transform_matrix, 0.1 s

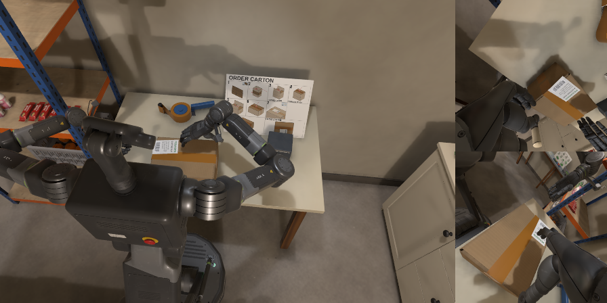R 384 -122 1006, 11 -9 -99, -16 98 -10, 96, tips 15 -36 106, 21 130 107, 4 131 108, -13 131 104, -31 125 83. L 320 180 1038, -8 -96 -27, 0 -27 96, 18, tips 15 -30 124, 21 -63 125, 4 -63 125, -13 -64 122, -27 -66 110. Base. Camera -364 -320 2047, 57 7 -82, 12 -99 0
right matrix: -0.981 -0.160 0.109 0.384 -0.170 0.982 -0.088 -0.122 -0.093 -0.104 -0.990 1.006; gripper: 0.096; thumb: 0.015 -0.036 0.106; index: 0.021 0.130 0.107; middle: 0.004 0.131 0.108; ring: -0.013 0.131 0.104; little: -0.031 0.125 0.083
left matrix: 0.997 0.000 -0.078 0.320 -0.075 -0.275 -0.959 0.180 -0.022 0.961 -0.274 1.038; gripper: 0.018; thumb: 0.015 -0.030 0.124; index: 0.021 -0.063 0.125; middle: 0.004 -0.063 0.125; ring: -0.013 -0.064 0.122; little: -0.027 -0.066 0.110
base: 0.000 0.000 0.000

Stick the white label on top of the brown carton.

right matrix: -0.977 -0.166 0.135 0.401 -0.178 0.980 -0.083 -0.070 -0.119 -0.105 -0.987 0.992; thumb: 0.016 -0.036 0.106; index: 0.022 0.130 0.107
left matrix: 0.997 -0.001 -0.078 0.320 -0.075 -0.275 -0.958 0.180 -0.021 0.961 -0.274 1.038; thumb: 0.015 -0.030 0.125
